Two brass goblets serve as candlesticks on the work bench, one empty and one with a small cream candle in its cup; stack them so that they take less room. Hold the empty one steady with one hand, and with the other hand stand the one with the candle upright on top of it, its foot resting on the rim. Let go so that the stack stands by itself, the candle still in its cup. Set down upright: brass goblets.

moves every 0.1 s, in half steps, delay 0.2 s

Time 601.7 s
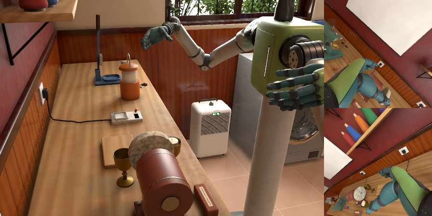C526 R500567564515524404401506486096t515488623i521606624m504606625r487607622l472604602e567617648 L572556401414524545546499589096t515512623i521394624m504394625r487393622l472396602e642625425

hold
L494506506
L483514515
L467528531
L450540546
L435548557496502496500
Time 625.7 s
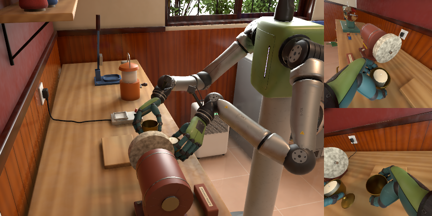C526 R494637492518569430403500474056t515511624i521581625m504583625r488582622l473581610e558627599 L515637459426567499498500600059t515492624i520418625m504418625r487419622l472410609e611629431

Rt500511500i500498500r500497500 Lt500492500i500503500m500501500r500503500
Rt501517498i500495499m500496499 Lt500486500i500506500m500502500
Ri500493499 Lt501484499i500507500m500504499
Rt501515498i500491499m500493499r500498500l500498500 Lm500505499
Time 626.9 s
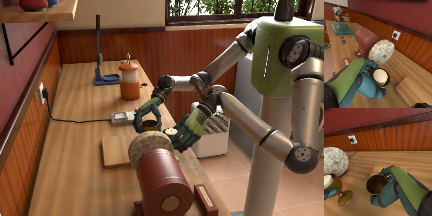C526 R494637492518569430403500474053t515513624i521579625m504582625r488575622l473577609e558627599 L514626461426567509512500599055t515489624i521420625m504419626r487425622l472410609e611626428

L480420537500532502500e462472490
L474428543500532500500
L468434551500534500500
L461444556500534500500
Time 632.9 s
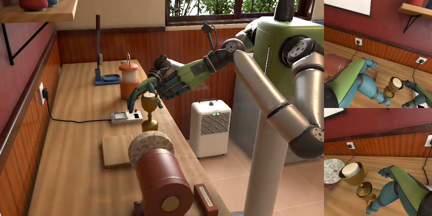C526 R489619509518569430403499474096t515488623i521606624m504606626r487607621l472604602e553621611 L514583472447567552570500571096t515512623i521394624m504394626r487393622l472395602e604603414

R493472528
R497486514
R498494506
hold
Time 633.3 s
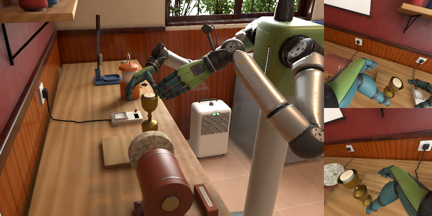C526 R487611517518569430403499474096t515488623i521606624m504606626r487607621l472604602e551617617 L513583472447567552570500571096t515512623i521394624m504394626r487393622l472395602e604603414

hold
hold
hold
hold
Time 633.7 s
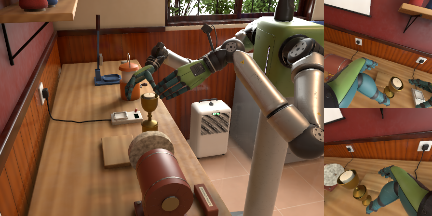C526 R487611518518569430403499474096t515488623i521606624m504606626r487607621l472604602e551617617 L513583472447567552570500571096t515512623i521394624m504394626r487393622l472395602e604603414

hold
hold
hold
hold
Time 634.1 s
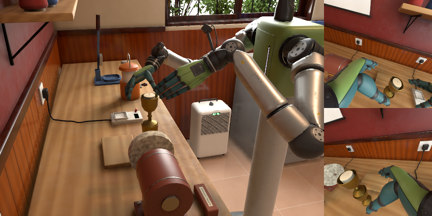C526 R487611518518569430403499474096t515488623i521606624m504606626r487607621l472604602e551617617 L513583472447567552570500571096t515512623i521394624m504394626r487393622l472395602e604603414

done
